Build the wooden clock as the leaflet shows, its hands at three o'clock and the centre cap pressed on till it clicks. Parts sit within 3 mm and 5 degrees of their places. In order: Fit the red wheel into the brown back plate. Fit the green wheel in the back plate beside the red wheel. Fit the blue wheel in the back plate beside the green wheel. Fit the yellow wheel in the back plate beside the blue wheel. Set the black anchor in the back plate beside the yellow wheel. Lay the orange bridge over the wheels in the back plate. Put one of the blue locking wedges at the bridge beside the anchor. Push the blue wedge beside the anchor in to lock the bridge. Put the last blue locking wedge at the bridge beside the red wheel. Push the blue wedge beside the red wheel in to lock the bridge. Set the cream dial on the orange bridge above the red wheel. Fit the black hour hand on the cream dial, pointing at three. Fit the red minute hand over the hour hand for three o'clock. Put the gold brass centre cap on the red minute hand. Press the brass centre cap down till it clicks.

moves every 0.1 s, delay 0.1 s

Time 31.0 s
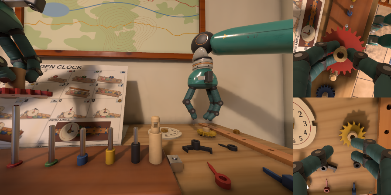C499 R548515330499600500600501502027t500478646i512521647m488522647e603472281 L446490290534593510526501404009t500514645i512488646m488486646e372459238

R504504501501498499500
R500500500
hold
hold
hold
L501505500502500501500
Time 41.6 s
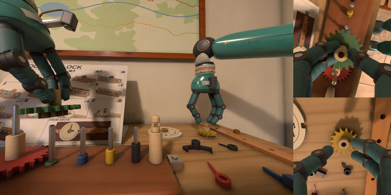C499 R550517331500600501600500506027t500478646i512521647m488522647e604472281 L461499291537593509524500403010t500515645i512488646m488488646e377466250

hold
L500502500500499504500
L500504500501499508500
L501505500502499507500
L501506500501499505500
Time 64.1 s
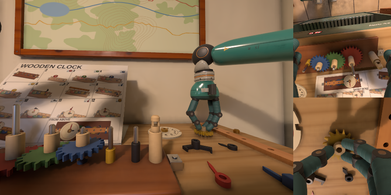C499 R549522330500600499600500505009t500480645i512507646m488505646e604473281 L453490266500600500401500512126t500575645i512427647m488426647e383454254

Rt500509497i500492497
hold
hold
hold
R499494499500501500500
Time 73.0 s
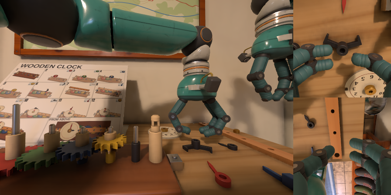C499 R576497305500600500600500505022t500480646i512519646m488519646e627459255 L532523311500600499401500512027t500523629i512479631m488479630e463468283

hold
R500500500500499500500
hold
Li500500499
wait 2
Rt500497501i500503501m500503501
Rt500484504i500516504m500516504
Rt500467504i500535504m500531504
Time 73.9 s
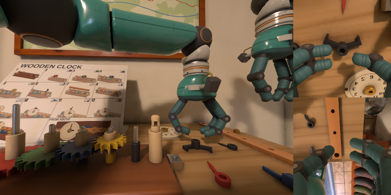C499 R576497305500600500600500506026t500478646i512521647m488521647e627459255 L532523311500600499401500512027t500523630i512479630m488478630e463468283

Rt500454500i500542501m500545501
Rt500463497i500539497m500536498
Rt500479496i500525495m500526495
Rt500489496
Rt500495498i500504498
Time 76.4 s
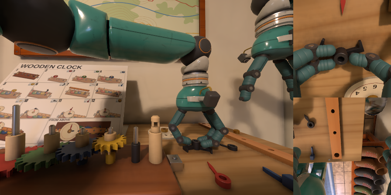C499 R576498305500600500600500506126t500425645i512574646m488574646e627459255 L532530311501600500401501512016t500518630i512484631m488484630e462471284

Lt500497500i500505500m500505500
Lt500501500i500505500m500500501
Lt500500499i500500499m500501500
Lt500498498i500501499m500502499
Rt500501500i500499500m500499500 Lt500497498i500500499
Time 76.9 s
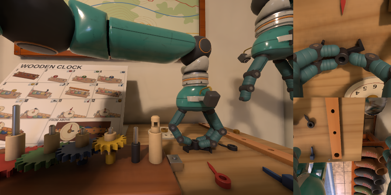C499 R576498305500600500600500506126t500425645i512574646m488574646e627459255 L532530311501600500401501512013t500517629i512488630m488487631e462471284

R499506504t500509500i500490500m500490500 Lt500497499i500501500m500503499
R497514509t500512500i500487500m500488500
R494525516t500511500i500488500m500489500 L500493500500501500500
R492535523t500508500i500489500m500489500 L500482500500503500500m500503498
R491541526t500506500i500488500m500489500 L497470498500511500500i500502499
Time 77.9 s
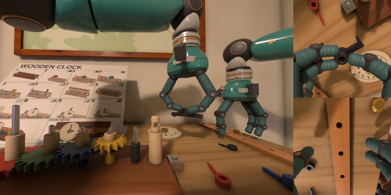C499 R570525323500600499600500506073t500449645i512538640m488540642e620472268 L521506305501600501423500564011t500516629i512488631m488488630e450459284

Rt500509496i500496493m500490488e500497500 L463484481499536501500t500497500i500503499e462494500
R500499500t500509492i500497495m500497493 L462486481500535501500t500497499e461495497
Rt500509489i500498498m500498498 L460494481500534500500m500503498e458491493
Rt500511489i500501500m500499499 L461505481499533500500e458498493
Rt500507499i500499500m500497499 L471515486499526501500e470509496
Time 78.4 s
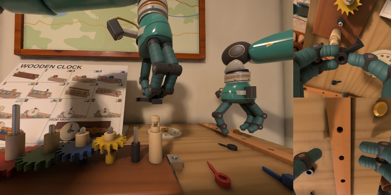C499 R570525323500600500600500506049t500464635i512531631m488531631e620472268 L500501295501600501478499597010t500516629i512488631m488488631e427456282

Rt500498502i500499499m500499500 L487522493499518501500e485515500
Rt500500498 L498518498499510500500
Rt500502494i500499499 L500510500
Rt500502497m500499500
Rt500502499i500498499m500497499
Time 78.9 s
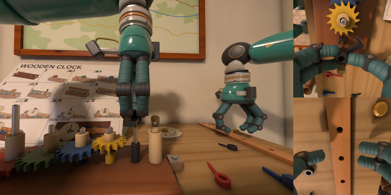C499 R570525323500600500600500506045t500468631i512530631m488529631e620472268 L497508293501600500495500600010t500516629i512488631m488488631e423461282

Rt500499500i500499500m500500499
Rt500502498i500497499m500499499 L500501500500502501500
Rt500501498i500501500m500502500 L501504501499505501500
Rt500501499i500499500m500500501 L501506501498506500500
Ri500501501m500502501 L500507501498505500500
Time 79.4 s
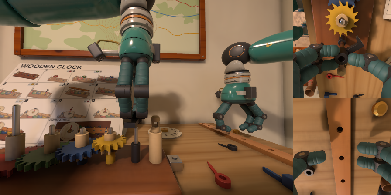C499 R570525323500600500600500506043t500469630i512529630m488529630e620472268 L497510293500600498501502600010t500516629i512488631m488488631e424462282

Ri500501501 L500507500499503500500
Rm500501500 L500508500
L500506500
hold
hold
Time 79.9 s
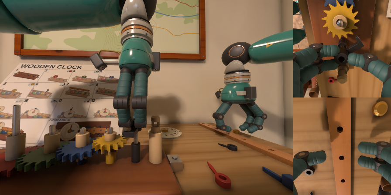C499 R570525323500600500600500506044t500469630i512530631m488530631e620472268 L497513293500600497503503600010t500515629i512488631m488488631e424464283

L500502500
L500508500
L500515500
L501514500
L500509500t500498500i500504498m500504498
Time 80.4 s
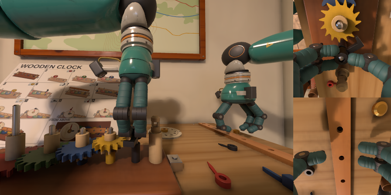C499 R570525323500600500600500506044t500469630i512530631m488530631e620472268 L497517293500600497503503600010t500515629i512488631m488488631e424466283

L500504500
hold
hold
L500500501500506500500
L500500501500512500500
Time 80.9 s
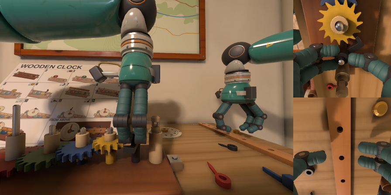C499 R570525323500600500600500506044t500469630i512530631m488530631e620472268 L497518293500600497507503600011t500516629i512488631m488488630e424468283

L500500500500514500500
L500500500500512500500t500499500i500503498m500503499
L500500500500507500500i500501500m500501500
Lt500501500i500499500m500499500
Lt500502500i500498500m500498500
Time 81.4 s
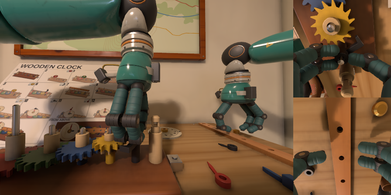C499 R570525323500600500600500506044t500469630i512530631m488530631e620472268 L497518293499600498524502597011t500516630i512488631m488488631e424468283

Lt500504500i500496500m500496500
Lt500505500i500495500m500495500
Lt500505500i500494500m500495500
hold
hold
Lt500499500
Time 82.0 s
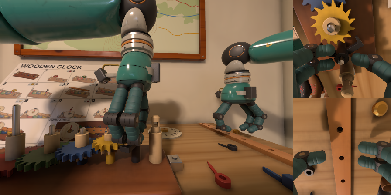C499 R570525323500600500600500506044t500469630i512530631m488530631e620472268 L497518293499600498523502597024t500522629i512481631m488481631e424468283

Lt500498500
hold
hold
hold
L500498500
L501490500
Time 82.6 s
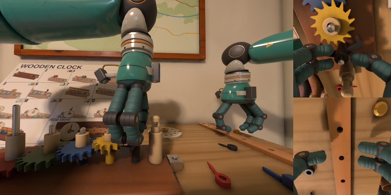C499 R570525323500600500600500506044t500469630i512530631m488530631e620472268 L497518293499600498523502597023t500521629i512481631m488481631e424468283

L502482500
L506481499e507485500
L508485497
L506492498
hold
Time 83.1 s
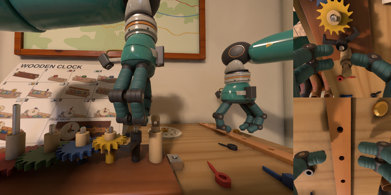C499 R570525323500600500600500506044t500469630i512530631m488530631e620472268 L499511293499600498523502597023t500521629i512481631m488481631e426463283

hold
hold
R499509501500501500500 L491496496500497501500
R499517502 L481491492500492501500
R499516501 L468487487501485500500
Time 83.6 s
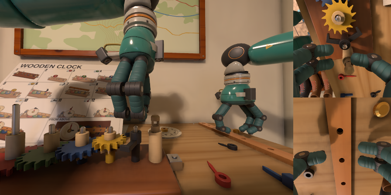C499 R569528323500600500600500505044t500469630i512530631m488530631e620473268 L496508291499600498518502598023t500521629i512481631m488481631e423461282

R499511500 L457486481501478500500
R499506499 L451485478501471500500
L449485477500467500500e451485470
R500502500499500500500 L448485477500465501500e451484464
L449484478500465501500e453485459
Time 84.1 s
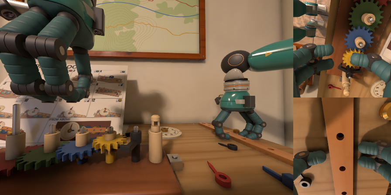C499 R569531324500600500600500505044t500469630i512530630m488530630e620474269 L470500280500600499465501594023t500521629i512481631m488481631e397455268

L449484478501465501500
L450485478501466500500
L451485478500469500500
L454486479500474500500
Rm500500501 L463489484500482501500
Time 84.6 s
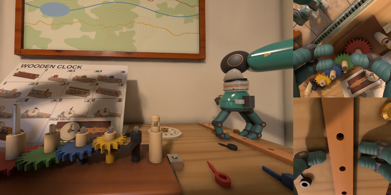C499 R569531324500600500600500505044t500469630i512530630m488530630e620474269 L443492268500600501418500558023t500521629i512481631m488481631e376450240

L473492488499489501500
Ri500501501 L486496495499495500500
L496498499500498500500
hold
hold
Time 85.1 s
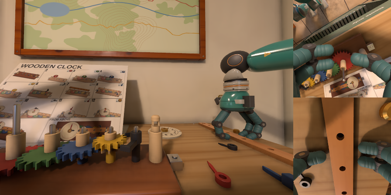C499 R569531324500600499600500505044t500469630i512530630m488530630e620474269 L436489265500600501412500548023t500521629i512481631m488481631e372450230

hold
hold
L500500501
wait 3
Lt500502503i500498502m500498502
Ri500502501 Lt500513512i500487511m500487511
L500500501t500532518i500467517m500467517
Lt500545513i500458513m500458513
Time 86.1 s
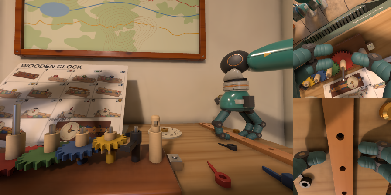C499 R569531324500600500600500505044t500469630i512530630m488530630e620474269 L436489265500600501413500548038t500528638i512473639m488474638e372450231

Lt500539504i500463505m500463505
Lt500525498
Li500487498m500486498
hold
hold
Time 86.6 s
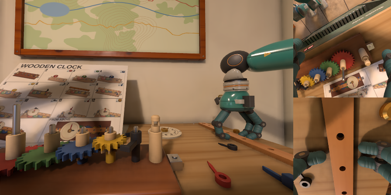C499 R569531324500600499600500505044t500469630i512530630m488530631e620474269 L436489265500600501413500548126t500575646i512428647m488428647e372450231

Lm500499500
R500501500t500505500i500497501m500496501
Rt500506500i500495500m500495500
Rm500495500
Rt500503500i500495500m500495500
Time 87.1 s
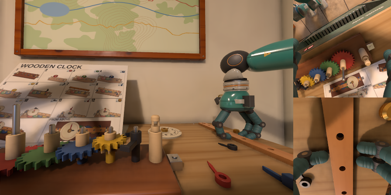C499 R569531324500600499600500505035t500474630i512526631m488526631e620474269 L436489265500600501413500548126t500575645i512426647m488426647e372450231

Rt500502500i500495500m500495500
Rt500502500i500495500m500495500
Rt500502500i500495500m500495500
Rt500499500i500499500m500499500
Rt500501499i500499499m500499499
Rt500503498i500498499m500498499
R500499500t500504498i500497499m500497499
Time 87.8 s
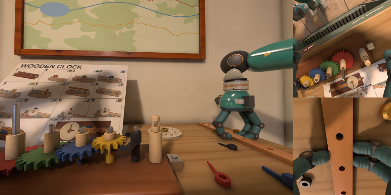C499 R569531324500600499600500505029t500475629i512522630m488522630e620474269 L436489265500600501413499548126t500575645i512426647m488426647e372450231

R500488500500502500500t500506498i500495499m500495499
R499475500500504500500
R493461499501508500500
R485453496500513500500m500495498
R471454494500517500500
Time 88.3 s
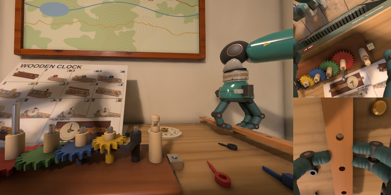C499 R567518323500600500600500496028t500476629i512521631m488521631e618468270 L436489265500600501413499548126t500575645i512426647m488426647e372450231

R459461492500520500500
R450471489499522500500
R446479488499523500500e468484520
R443486488500524500500e466478517
R442490487500526500500e463480517
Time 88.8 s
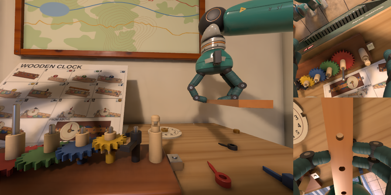C499 R543501318500600499591499458028t500476629i512521631m488521631e602459280 L436489265500600501413499548126t500575645i512426647m488426647e372450230

R442495487500527500500e460487517
R442496487500526501500
R441494487500526501500
R442497487500526500500
R442496487500525500500
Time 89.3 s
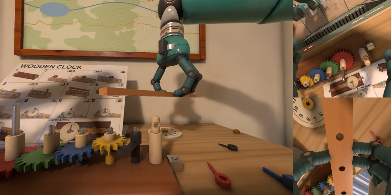C499 R511499310501600499560499420028t500476629i512521631m488521631e578453288 L436490265500600500413499548126t500575645i512426647m488426647e372450231

R442496487500524501500
R442496487500523501500
R442496487500522500500
R443496487500520500500
R447498488501517501500
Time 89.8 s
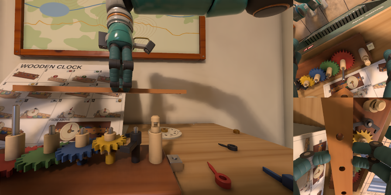C499 R483497304501600499525499403028t500476629i512521631m488521631e554450288 L436490265500600501413499548126t500575645i512426647m488426647e372450231

R463507491501512501500
R480515495500507501500
R493512499500503501500
R499504501
hold
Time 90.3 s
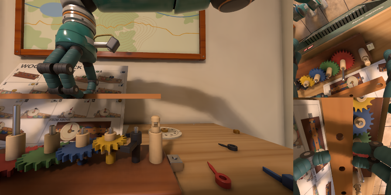C499 R465500300500600499505499400028t500476629i512521631m488521631e538451286 L436490265500600500413500548126t500575645i512426647m488426647e372450230

R500500499500500500500
hold
R501500498
R502500490
R502500480
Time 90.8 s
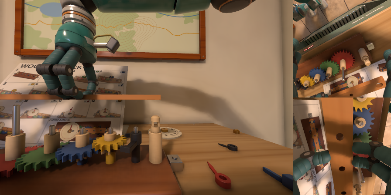C499 R466501300500600499505499400028t500476629i512521631m488521631e539451286 L436490265500600501413500548126t500575645i512426647m488426647e372450230

R502501477501500500500
R501503480
R500506489
R500508496
R500510500
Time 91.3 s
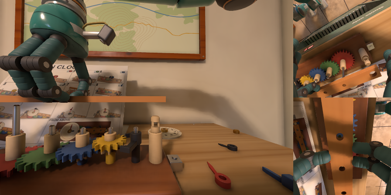C499 R466503290500600501505501400028t500476629i512521631m488521631e541450286 L436490265500600501412500548126t500575645i512426647m488426647e372450231

R500510500
R500510500
R500510500
R500509500
R500507500
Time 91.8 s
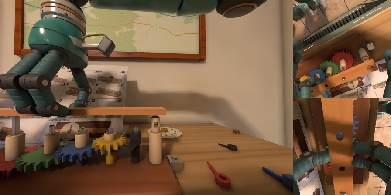C499 R466508290500600500505500400028t500476629i512521631m488521631e541453287 L436490265500600501413499548126t500575645i512426647m488426647e372450231

Rt500505499i500495498
R500501500
hold
hold
R500503500
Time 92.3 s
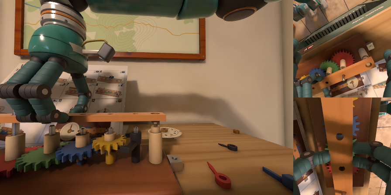C499 R466509290500600500505500400028t500476630i512521631m488521631e541453287 L436490265500600501413499548126t500575645i512426647m488426647e372450231

R500506500
R500507500
R500507500
R500506500
R500506500
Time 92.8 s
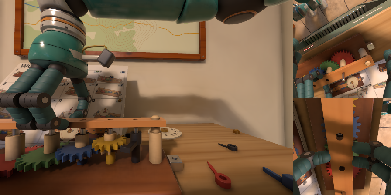C499 R466513290500600500505500400028t500476630i512521631m488521631e541455288 L436490265500600501413500548126t500575645i512426647m488426647e372450231

R500506500
R500506500
hold
hold
hold
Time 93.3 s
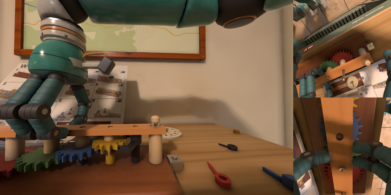C499 R466515290500600500505500400028t500475630i512521631m488521631e541456288 L436490265500600501413500548126t500575645i512426647m488426647e372450231

Rt500503499i500498499m500498499
Rt500499500i500499500m500499500
Rt500498500i500501500m500501500
R500499500t500497500i500503500m500503500
Rt500497500i500504500m500504500
R500498500t500494501i500507500m500507500
R501488500500499500500t500497500
R505477501500496500500t500502500i500500499m500500499
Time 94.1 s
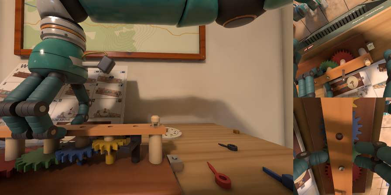C499 R467513290500600500506500400041t500469630i512527631m488527631e541455288 L436490265500600500413500548126t500575645i512426647m488426647e372450231

R518470502500487500500t500504499i500498500m500498500
R534470504500477500500
R548478506500470500500
R555490507500466499500t500501500 L503501500t500496500i500504500m500504500
R556497507500464499500 L513503502t500488500i500512500m500512500
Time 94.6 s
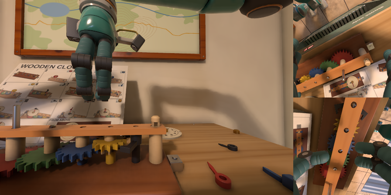C499 R486501293500600501548501412035t500473630i512525631m488525631e560451289 L436490265500600501412500548126t500574646i512427647m488427647e372450231

R553498506499463499500 L525506504t500488500
R551499507499463499500 L540510507t500490499i500510499m500511499e523496543
R550499507500463499500 L552513509t500493500i500510500m500511500e531495552
R549499506500463499500 L558514510500500499500t500494500i500511500m500511500e540497555
R548499505500462499500 L560515510t500494500i500512500m500512500e546499553
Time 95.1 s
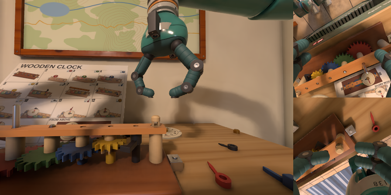C499 R514500296500600500593500463034t500474630i512525631m488525631e587457287 L459495269500600500412500548096t500559646i512445647m488446647e386448254

R546498505500462499500e541502483 L560515510t500494500i500511500m500511500e550499547
R546499506500463499500e540496478 L560515509500500498500t500493500i500511500m500512500e553501541
R546498506500463500500e538498477 L560514509t500492500i500512500m500512500e554502534
R547499506499462500500e536505477 L560515510t500491500i500512500m500512500e556504529
R547499506500462499500 L560515510500500498500t500491500i500512500m500512500e556505524
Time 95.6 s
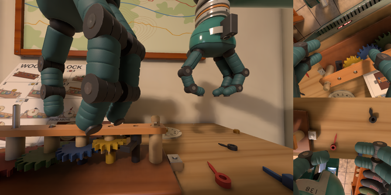C499 R539499299499600500595501531034t500474630i512525631m488525631e608458275 L491504274501600500412501548068t500548646i512463647m488463647e416449276

R548498506500462499500 L560515510t500491500i500512500m500512500e556506518
R550500505500462499500 L560516510t500491500i500512500m500512500e556508514
R551497506500462500500 L560513510501501498500t500488500i500512500m500511500e556507508
R554500506500462499500 L560515509t500488500i500506500m500506500e556510505
R556498507500463499500 L560515510501500498500t500488500i500505500m500504500e556510500
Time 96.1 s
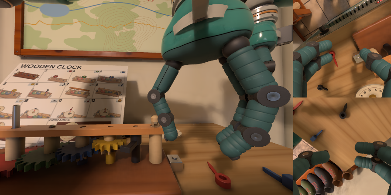C499 R567498302500600500552500586034t500474630i512525631m488525631e625461260 L524512279503600499413503549036t500532646i512479647m488479647e448453282

R556498507500466499500 L558515510t500487500e555511496
R553498506500470500500 L555513509t500497499i500504499m500504499e552511492
R543500505500478500500 L542514507t500497500i500501500m500501500e540511492
R531499504500486499500 L528513505t500497499i500502499m500502499e526510493
R516499502500493499500 L513508503t500493499i500503499m500503499e511506497
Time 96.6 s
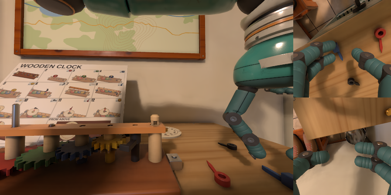C499 R592497305500600500507500600034t500474630i512525631m488525631e632460246 L549520283504600500413503548023t500522645i512482647m488482646e472459279

L503502502500500499500t500499500i500500499m500501500e502502499
Lt500499501i500498501m500499501
Lt500501501i500498501m500498501
hold
L500500500
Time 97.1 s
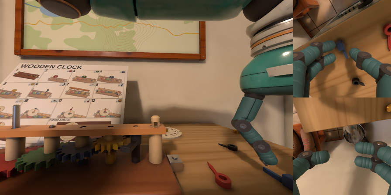C499 R593498306500600500506500600034t500474630i512525631m488525631e633460246 L550521283504600500413504548021t500520646i512482647m488482647e473460279

hold
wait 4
L501510499500501499500
L501519499
L501519499
L500513499
